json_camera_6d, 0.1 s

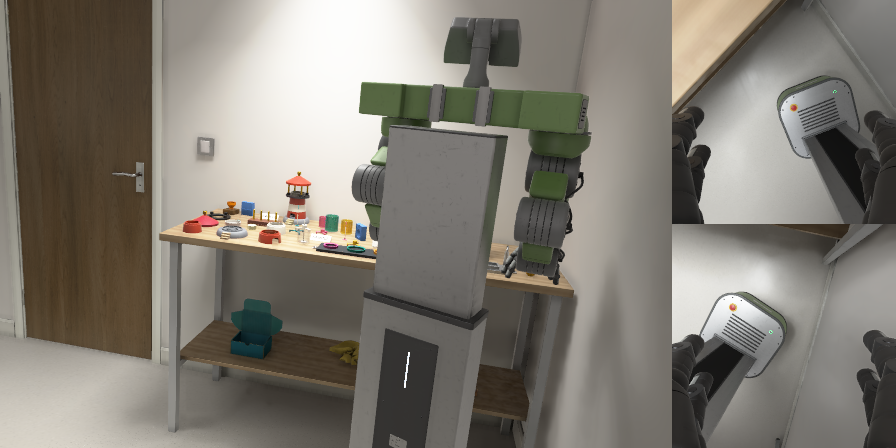R 590 155 1578, -15 95 29, 99 14 6, 126, tips 18 -74 147, 18 74 147, -18 74 147, -18 -74 147. L 315 99 1723, 4 98 20, 56 14 -81, 126, tips 18 74 147, 18 -74 147, -18 -74 147, -18 74 147. Base. Camera 544, 8 -97 -22
{"right": {"position": [0.590, 0.155, 1.578], "rotation": [-0.012, -0.294, 0.956, 0.989, 0.140, 0.056], "gripper": 0.126, "thumb": [0.018, -0.074, 0.147], "index": [0.018, 0.074, 0.147], "middle": [-0.018, 0.074, 0.147], "ring": [-0.018, -0.074, 0.147]}, "left": {"position": [0.315, 0.099, 1.723], "rotation": [0.824, -0.148, 0.547, 0.565, 0.145, -0.812], "gripper": 0.126, "thumb": [0.018, 0.074, 0.147], "index": [0.018, -0.074, 0.147], "middle": [-0.018, -0.074, 0.147], "ring": [-0.018, 0.074, 0.147]}, "base": [0.000, 0.000, 0.000]}

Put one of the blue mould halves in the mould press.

{"right": {"position": [0.590, 0.152, 1.577], "rotation": [-0.013, -0.293, 0.956, 0.989, 0.140, 0.056], "gripper": 0.126, "thumb": [0.018, -0.074, 0.147], "index": [0.018, 0.074, 0.147], "middle": [-0.018, 0.074, 0.147], "ring": [-0.018, -0.074, 0.147]}, "left": {"position": [0.315, 0.096, 1.723], "rotation": [0.824, -0.149, 0.547, 0.565, 0.145, -0.812], "gripper": 0.126, "thumb": [0.018, 0.074, 0.147], "index": [0.018, -0.074, 0.147], "middle": [-0.018, -0.074, 0.147], "ring": [-0.018, 0.074, 0.147]}, "base": [0.000, 0.000, 0.000]}
